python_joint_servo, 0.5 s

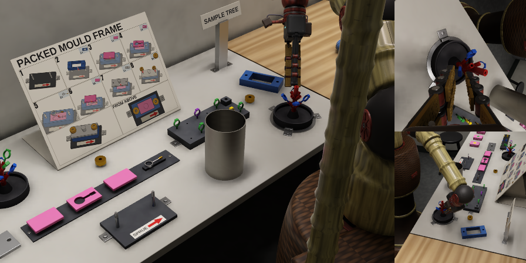R joints 25 64 16 38 4 99 95, 626 -253 904, -53 33 -78, -67 40 62, 18. Torso joints 268. Camera -471 653 1739, 71 -38 -59, -48 -88 -1
arm.servo_j([0.433, 1.123, 0.287, 0.666, 0.073, 1.728, 1.658])
arm.gripper.move(0.018)
torso.move(0.268)

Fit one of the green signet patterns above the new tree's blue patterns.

arm.servo_j([0.341, 0.866, 0.440, 0.868, 0.031, 1.421, 1.498])
